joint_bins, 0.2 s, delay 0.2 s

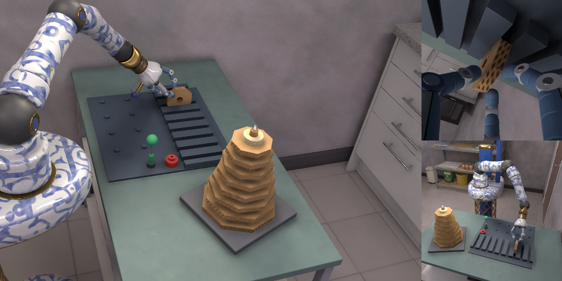R joints -59 67 -14 71 -57 30 18, 599 424 88, 70 -5 -71, 8 100 0, 29, tips 0 -23 146, 19 11 146, -19 11 146. Torso joints 580. Base. Camera 43 -947 1091, 37 68 -63, 91 -39 11

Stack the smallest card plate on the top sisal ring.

128 128 128 128 128 128 128 31 128 126 128 126 126 128 130 126 128 128 128 128 128
